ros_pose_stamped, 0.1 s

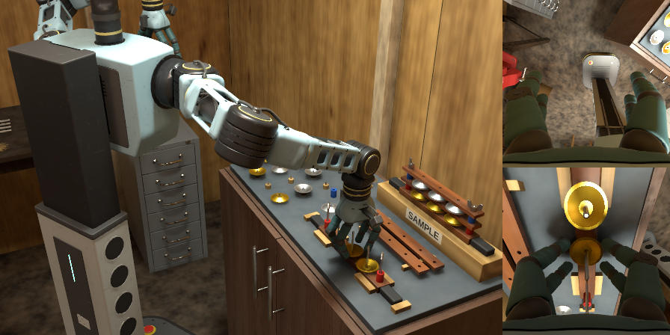R 188 -570 57, 0 0 -100, -86 50 0, 40, tips 19 -28 131, 19 28 131, -19 28 131, -19 -28 131. L 362 172 332, 0 0 -100, 0 -100 0, 112, tips 19 66 131, 19 -66 131, -19 -66 131, -19 66 131. Base. Camera -776 -1010 831, 70 53 -48, 59 -81 -2
right_pose: {position: {x: 0.1880, y: -0.5702, z: 0.0572}, orientation: {x: 0.499, y: -0.867, z: 0.000, w: 0.001}}
right_gripper: {position: 0.0400}
right_thumb: {thumb_x: 0.0188, thumb_y: -0.0282, thumb_z: 0.1311}
right_index: {index_x: 0.0186, index_y: 0.0280, index_z: 0.1312}
right_middle: {middle_x: -0.0186, middle_y: 0.0280, middle_z: 0.1307}
right_ring: {ring_x: -0.0186, ring_y: -0.0281, ring_z: 0.1310}
left_pose: {position: {x: 0.3620, y: 0.1717, z: 0.3323}, orientation: {x: -1.000, y: 0.000, z: 0.001, w: 0.001}}
left_gripper: {position: 0.1117}
left_thumb: {thumb_x: 0.0186, thumb_y: 0.0661, thumb_z: 0.1310}
left_index: {index_x: 0.0186, index_y: -0.0661, index_z: 0.1310}
left_middle: {middle_x: -0.0186, middle_y: -0.0661, middle_z: 0.1310}
left_ring: {ring_x: -0.0186, ring_y: 0.0661, ring_z: 0.1310}
base: {forward: 0.0000, left: 0.0000, turn_left: 0.000}

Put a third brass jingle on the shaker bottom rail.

right_pose: {position: {x: 0.1883, y: -0.5704, z: 0.0628}, orientation: {x: 0.499, y: -0.867, z: 0.000, w: 0.001}}
right_gripper: {position: 0.0403}
right_thumb: {thumb_x: 0.0187, thumb_y: -0.0280, thumb_z: 0.1313}
right_index: {index_x: 0.0186, index_y: 0.0278, index_z: 0.1314}
right_middle: {middle_x: -0.0186, middle_y: 0.0279, middle_z: 0.1307}
right_ring: {ring_x: -0.0186, ring_y: -0.0277, ring_z: 0.1310}
left_pose: {position: {x: 0.3619, y: 0.1719, z: 0.3323}, orientation: {x: -1.000, y: 0.000, z: 0.001, w: 0.001}}
base: {forward: -0.0001, left: 0.0001, turn_left: 0.000}
